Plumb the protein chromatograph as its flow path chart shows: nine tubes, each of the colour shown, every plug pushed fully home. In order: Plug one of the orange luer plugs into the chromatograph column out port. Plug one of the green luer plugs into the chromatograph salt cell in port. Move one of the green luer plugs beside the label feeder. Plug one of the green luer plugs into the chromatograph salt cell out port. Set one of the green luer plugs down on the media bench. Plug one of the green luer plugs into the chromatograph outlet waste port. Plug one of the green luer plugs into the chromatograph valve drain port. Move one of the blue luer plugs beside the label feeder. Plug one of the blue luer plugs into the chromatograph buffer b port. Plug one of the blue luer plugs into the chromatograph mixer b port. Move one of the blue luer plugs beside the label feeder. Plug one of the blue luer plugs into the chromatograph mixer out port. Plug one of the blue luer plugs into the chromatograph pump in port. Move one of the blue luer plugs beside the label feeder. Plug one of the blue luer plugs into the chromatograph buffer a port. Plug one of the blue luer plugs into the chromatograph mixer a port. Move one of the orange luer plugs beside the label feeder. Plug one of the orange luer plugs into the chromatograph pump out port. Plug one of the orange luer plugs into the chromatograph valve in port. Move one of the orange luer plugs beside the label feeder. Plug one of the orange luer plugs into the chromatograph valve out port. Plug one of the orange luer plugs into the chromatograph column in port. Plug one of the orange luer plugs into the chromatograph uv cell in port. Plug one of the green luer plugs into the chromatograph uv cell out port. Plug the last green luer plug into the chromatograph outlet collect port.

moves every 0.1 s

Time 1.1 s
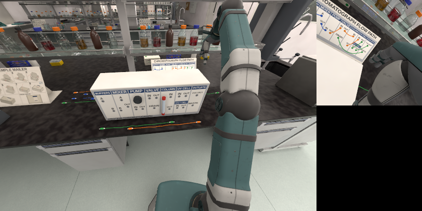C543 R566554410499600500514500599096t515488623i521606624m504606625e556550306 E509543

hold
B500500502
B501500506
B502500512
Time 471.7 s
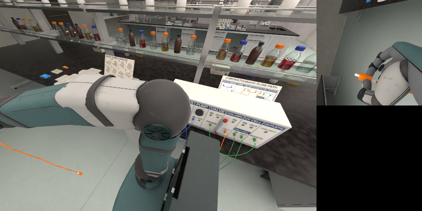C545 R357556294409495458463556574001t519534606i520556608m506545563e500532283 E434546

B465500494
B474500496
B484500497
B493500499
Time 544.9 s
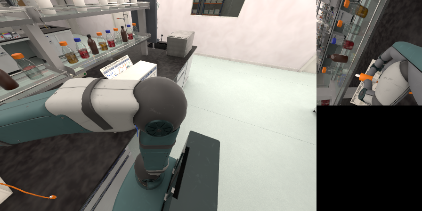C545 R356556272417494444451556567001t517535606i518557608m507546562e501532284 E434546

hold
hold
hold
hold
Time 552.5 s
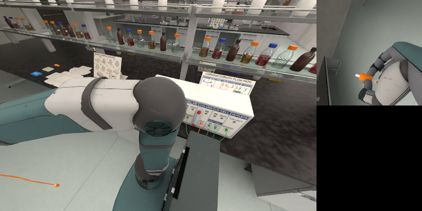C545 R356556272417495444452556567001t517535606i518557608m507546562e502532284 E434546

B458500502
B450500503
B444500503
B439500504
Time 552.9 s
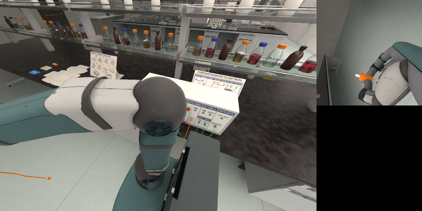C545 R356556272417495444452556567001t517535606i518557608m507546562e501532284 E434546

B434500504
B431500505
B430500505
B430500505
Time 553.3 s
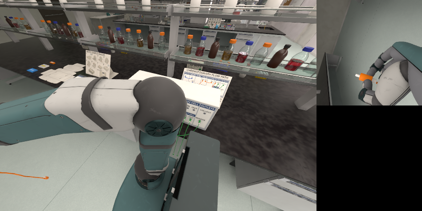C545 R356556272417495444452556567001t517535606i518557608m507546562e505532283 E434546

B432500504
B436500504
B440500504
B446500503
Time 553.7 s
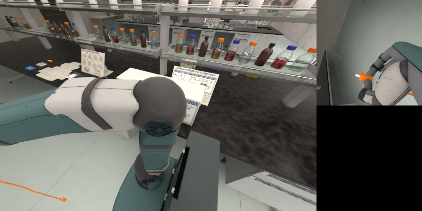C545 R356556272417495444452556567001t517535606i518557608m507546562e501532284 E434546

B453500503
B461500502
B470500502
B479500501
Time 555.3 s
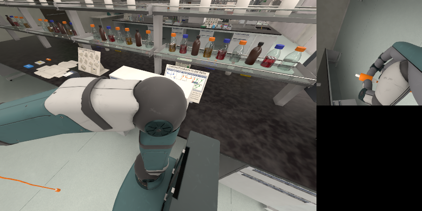C545 R356556272417495444452556567001t517535606i518557608m507546562e501532284 E434546

hold
hold
hold
hold
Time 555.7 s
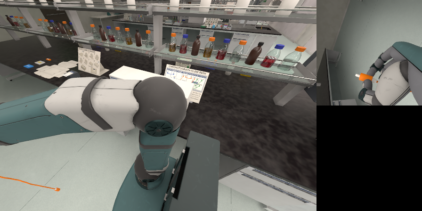C545 R356556272417495444452556567001t517535606i518557608m507546562e501532284 E434546

hold
hold
hold
hold
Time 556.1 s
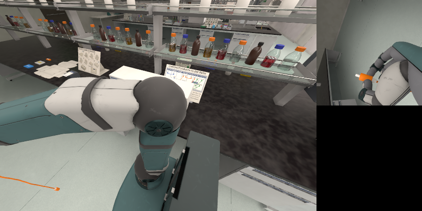C545 R356556272417495444452556567001t517535606i518557608m507546562e501532284 E434546

hold
hold
hold
hold
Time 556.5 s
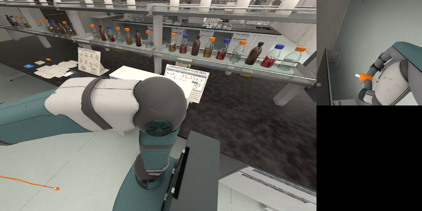C545 R356556272417495444452556567001t517535606i518557608m507546562e501532284 E434546

Rt502508495i502493496m500499501
hold
hold
hold
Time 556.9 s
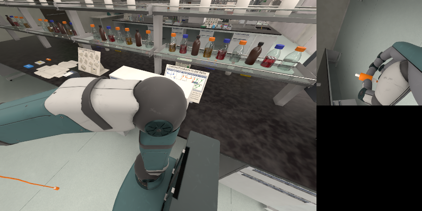C545 R356556272417495444452556567001t518535606i520557608m507545562e501532284 E434546

hold
hold
hold
hold
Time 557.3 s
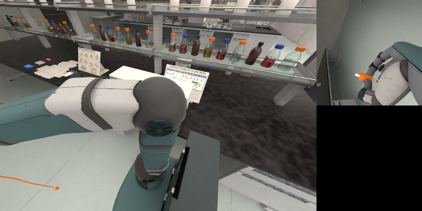C545 R356556272417495444452556567001t518535605i520557608m507545563e501532284 E434546

hold
hold
hold
hold
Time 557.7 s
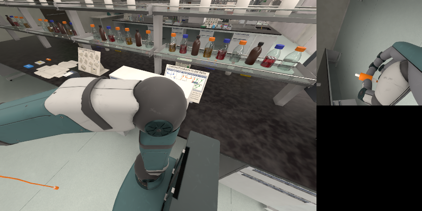C545 R356556272417495444452556567001t518535605i520557608m507545563e501532284 E434546

R503501512499503498500
R506502526497506496500
R508503539496510494500
R508504547495512493500t501509496i500492496
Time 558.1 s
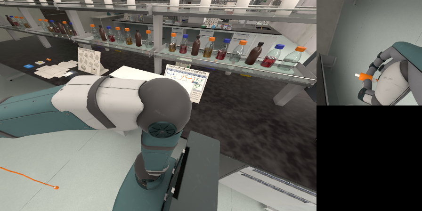C545 R358557282413497451460561568001t518535605i520557608m507545563e503532283 E434546

R509504551495513492500
R511504553494514492500t501510495i501490495
R514504554494514493500t502512493i503489493
R516504554494515493500t502514492i503487492
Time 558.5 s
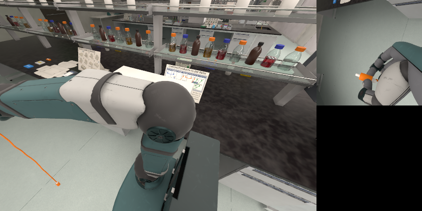C545 R361559301406503467478569569001t518535606i519557608m507545563e505532281 E434546

R519504554494515493500t502516491i501485490
R521504553494515493500t503518490i499484489
R524503552493515494500t503517490
R526504551493516494500
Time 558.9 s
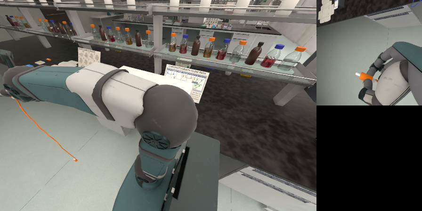C545 R370561325401511489502577564000t518536606i518557608m507545563e505532279 E434546

R528504550493516494500
R530504549493516495500
R533504547492516495500
R536505545492516495500
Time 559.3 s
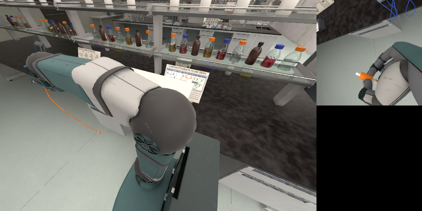C545 R382563345402519510521583552000t518536606i518557608m507545563e503532277 E434546

R539505542492517495500
R541504540491517495500
R544504537491517495500
R545504534492517496500
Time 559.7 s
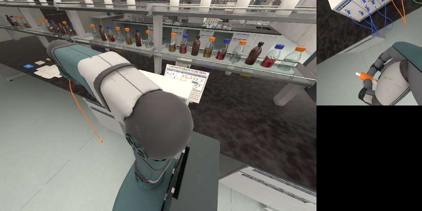C545 R399565362409528529537586535000t518536606i518557608m507545563e502532275 E434546

R547504531492517496500
R549504529491517496500
R549505527491518497500
R549505526492518497500
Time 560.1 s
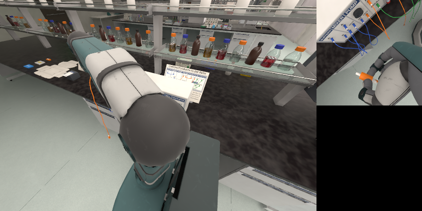C545 R418567374419537547547587513000t518536606i518557608m507545563e500532273 E434546

R549504523492517497500
R550504520492517498500
R551504517492518498500
R552504516491518498500
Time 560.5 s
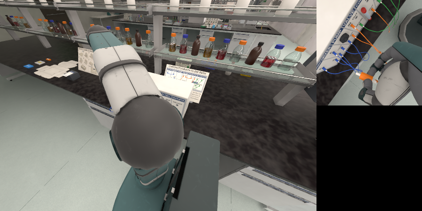C545 R438569382434545560550586491000t518536606i518557608m507545563e498532272 E434546

R551506515492518498500
R549511513493517499500
R540525509495514500500
R529540505498510500500
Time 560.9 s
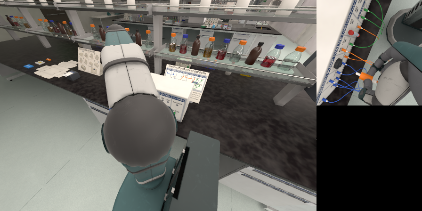C545 R456573387448552568547584472000t518536606i518557608m507545563e495532273 E434546

R518550503502506501500
R509554500504502501500
R505556500505501501500
R504557501507501502500
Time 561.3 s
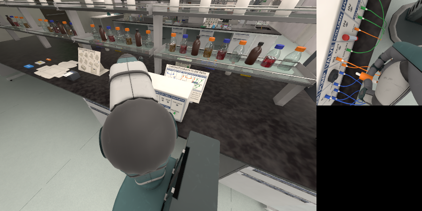C545 R461597388452548573543586473000t518536606i518557608m507545563e495532271 E434546

R504557503509501502500
R505556504510501502500
R507555507509502502500
R509553512507503502500
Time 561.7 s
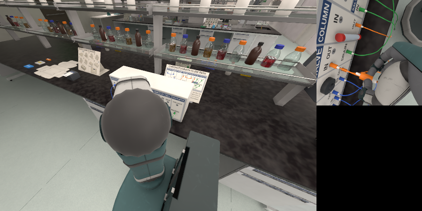C545 R463621390452536580540590483000t518536606i518557608m507545563e493531278 E434546

R511547518503504501500
R512539523498504499500
R511527522494504499500
R509517517494503499500
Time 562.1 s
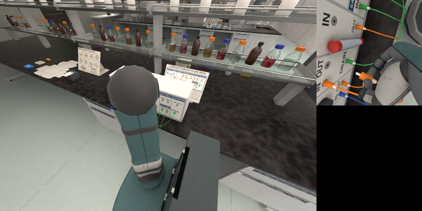C545 R468637398457537582539590480000t518536606i518557608m507545563e489532296 E434546

R506508509496501499500t502515491i503485490
R503503504t501511494i502489493m500501499
Rt501507497i501493496
hold
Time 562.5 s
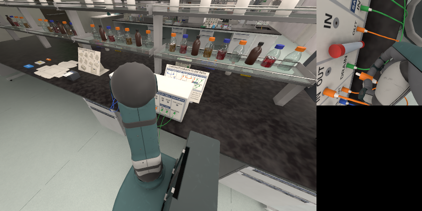C545 R469640401458540581540589476001t517536606i518557608m507546562e489533301 E434546

hold
Rm500499501
R500499499
hold
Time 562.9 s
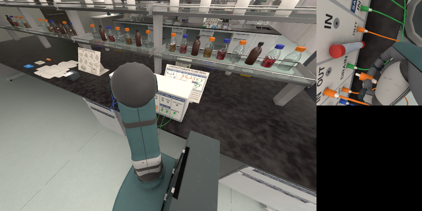C545 R469640401458540581540589477001t517535606i518557608m507545562e489533300 E434546

hold
hold
hold
hold
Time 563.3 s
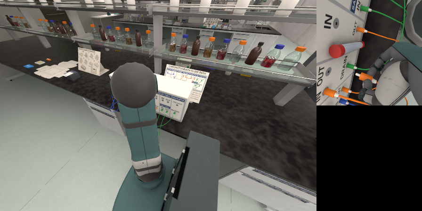C545 R469640401458540581540589477001t517535606i518557608m507545563e489533300 E434546

hold
hold
hold
hold
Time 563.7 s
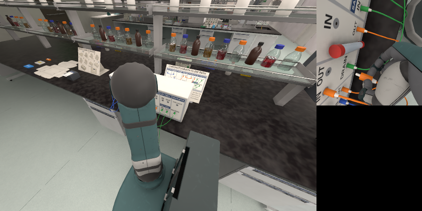C545 R469640401458540581540589477001t517535606i518557608m507545563e489533300 E434546

hold
hold
hold
hold
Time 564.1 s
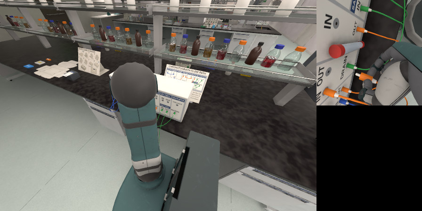C545 R469640401458540581540589477001t517535606i518557608m507545563e489533300 E434546

hold
hold
hold
hold
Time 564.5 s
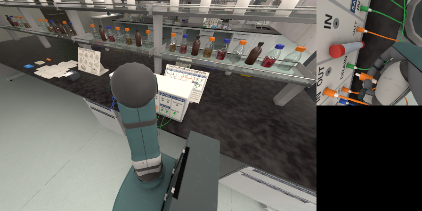C545 R469640401458540581540589477001t517535606i518557608m507545563e489533300 E434546

hold
hold
hold
hold
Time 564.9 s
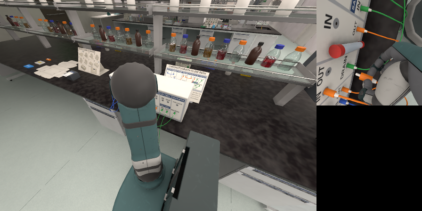C545 R469640401458540581540589477001t517535606i518557608m507545563e489533300 E434546

hold
hold
hold
hold
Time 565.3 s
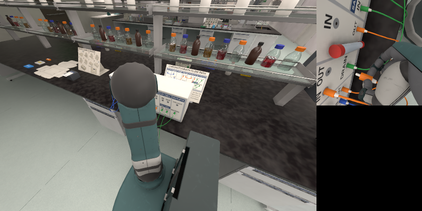C545 R469640401458540581540589477001t517535606i518557608m507545563e489533300 E434546

hold
hold
hold
hold
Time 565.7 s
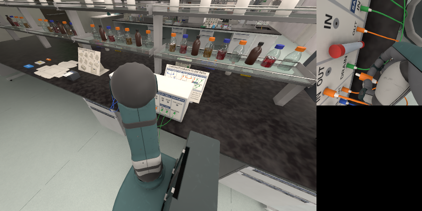C545 R469640401458540581540589477001t517535606i518557608m507545563e489533300 E434546

hold
hold
hold
hold
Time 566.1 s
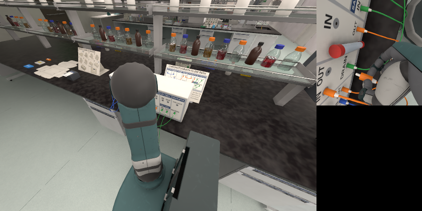C545 R469640401458540581540589477001t517535606i518557608m507545563e489533300 E434546

hold
hold
R501500507499499499500
R502500515498498497500
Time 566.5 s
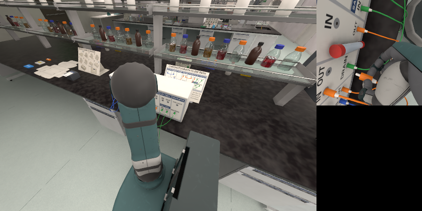C545 R469639402458541581540588476001t517535606i518557608m507545563e489533301 E434546

R503500520497496496500
R503500520497496496500
R504500518497497497500
R504500516498498498500
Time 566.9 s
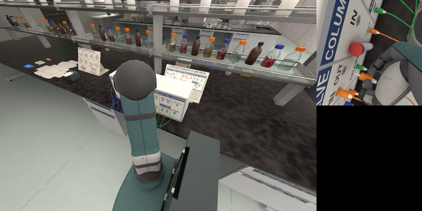C545 R470640410456547577546585475001t517535606i518557608m507545563e488535308 E434546

R504500512499499499500
R504500508500500499500
hold
hold
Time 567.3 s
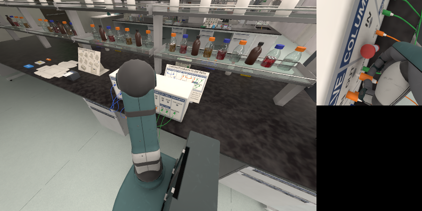C545 R472640414456548576548584474001t517535606i518557608m507545563e488536311 E434546

hold
hold
hold
R501500501
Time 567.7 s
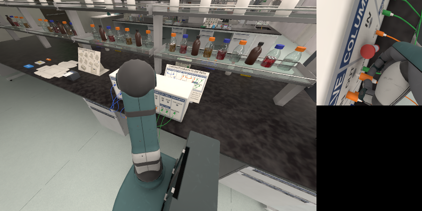C545 R472640414456548576548584474001t517535606i518557608m507545563e488536311 E434546

R501500502
R501500502
R501500502
R501500502
